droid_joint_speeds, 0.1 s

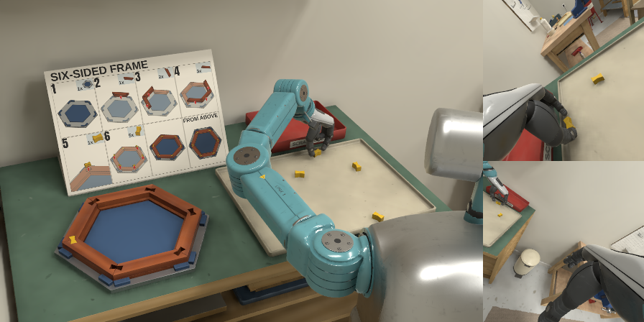R joints 166 68 -80 110 109 -115 47, 371 -333 300, 0 0 -100, 100 0 0, 96, tips 15 -12 123, 21 106 124, 4 106 125. L joints 107 32 -76 62 98 -68 -24, 698 176 28, 0 0 -100, -61 79 0, 17, tips 15 -24 124, 15 -69 126, 6 -44 74. Torso joints 144. Base. Camera -648 448 891, 83 -4 -56, -3 -100 3

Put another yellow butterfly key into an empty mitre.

[0.00, 0.00, 0.00, 0.00, 0.00, 0.00, 0.00, 0.00, 0.000, 0.000, 0.000, 0.000, 0.000, 0.000, 0.000, 0.000, 0.000, -0.02, -0.03, 0.01, -0.07, 0.00, 0.01, -0.05, 0.89, 0.000, 0.000, 0.000, 0.000, 0.000, 0.000, 0.000, 0.000, 0.000, 0.000, 0.000, 0.000, 0.00]
